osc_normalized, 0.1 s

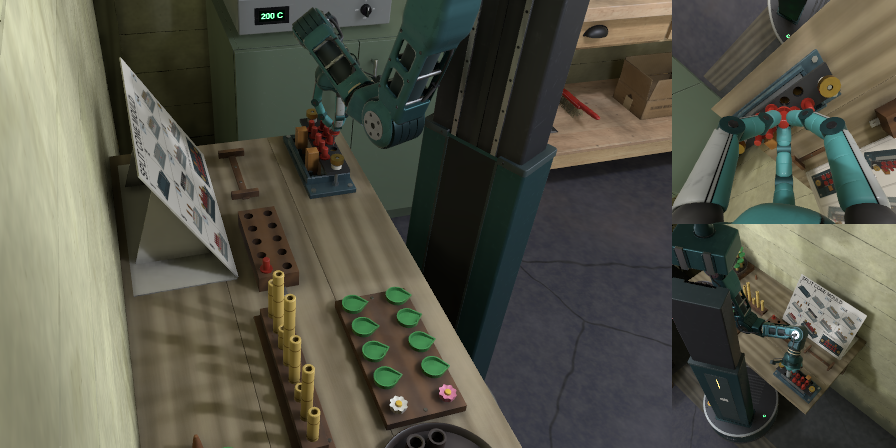R -42 -337 950, 0 1 -100, 100 -10 0, 8, tips 0 -13 152, 11 6 152, -11 6 152. Base. Camera 910 544 1741, -57 -51 -64, -70 71 6

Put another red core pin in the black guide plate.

[0.004, 0.006, -0.050, 0.000, 0.000, 0.000, 1.00, 0.000, 0.000, 0.000, 0.000, 0.000, 0.000, 0.000, 0.000, 0.000, 0.000, 0.000, 0.000]
